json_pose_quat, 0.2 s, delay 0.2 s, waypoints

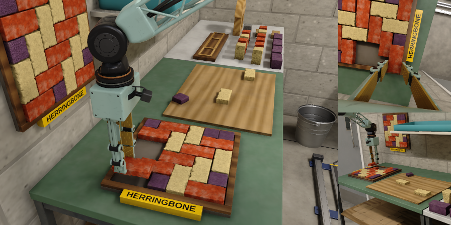R 938 287 89, -1 -2 -100, -7 100 -1, 51. Base. Camera 621 846 622, 27 -81 -52, -95 -32 1
{"arm": {"position": [0.938, 0.287, 0.089], "rotation": [0.006, 0.034, -0.999, 0.007], "gripper": 0.051}, "base": [0.000, 0.000, 0.000]}

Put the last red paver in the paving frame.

{"arm": {"position": [0.940, 0.290, 0.080], "rotation": [0.002, 0.033, -0.999, 0.002], "gripper": 0.040}}
